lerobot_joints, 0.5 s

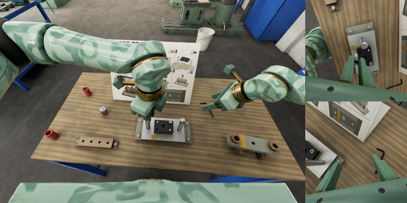R joints 80 73 -91 129 -128 61 -1, 420 -236 141, 36 35 -87, 71 -71 1, 70. L joints 99 15 -95 117 -121 103 130, 331 10 186, 0 1 -100, 87 -49 -1, 12. Torso joints 384. Base. Head 0 54. Camera 124 -1 551, 59 0 -81, 0 -100 0
{"right_j1.pos": 80.1, "right_j2.pos": 72.6, "right_j3.pos": -90.7, "right_j4.pos": 128.9, "right_j5.pos": -127.8, "right_j6.pos": 61.2, "right_j7.pos": -1.0, "right_grip.pos": 64, "left_j1.pos": 98.8, "left_j2.pos": 15.0, "left_j3.pos": -95.5, "left_j4.pos": 116.8, "left_j5.pos": -120.5, "left_j6.pos": 102.6, "left_j7.pos": 130.1, "left_grip.pos": 11, "t1.pos": 384.1, "forward.pos": 0.0, "left.pos": 0.0, "turn_left.pos": 0.0, "pan.pos": 0.0, "tilt.pos": 54.0}

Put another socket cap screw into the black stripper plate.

{"right_j1.pos": 80.0, "right_j2.pos": 72.7, "right_j3.pos": -90.7, "right_j4.pos": 128.9, "right_j5.pos": -127.7, "right_j6.pos": 61.1, "right_j7.pos": -1.0, "right_grip.pos": 64, "left_j1.pos": 89.3, "left_j2.pos": 9.2, "left_j3.pos": -99.6, "left_j4.pos": 109.1, "left_j5.pos": -129.0, "left_j6.pos": 98.7, "left_j7.pos": 144.4, "left_grip.pos": 0, "t1.pos": 384.1, "forward.pos": 0.0, "left.pos": 0.0, "turn_left.pos": 0.0, "pan.pos": 0.0, "tilt.pos": 54.0}
